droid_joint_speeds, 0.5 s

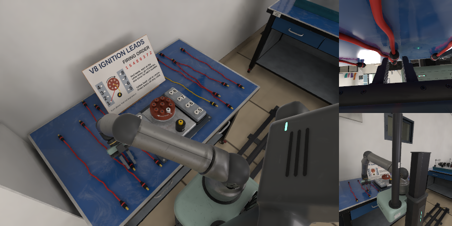R joints -35 63 -23 86 34 93 0, 405 207 826, -82 6 -57, -7 -100 0, 26. Torso joints 526. Base. Camera 25 321 1768, 40 -40 -82, -70 -71 0

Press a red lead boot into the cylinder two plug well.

[0.01, 0.04, 0.01, -0.01, 0.01, -0.02, -0.01, 0.76, 0.000, 0.000, 0.000, 0.000]
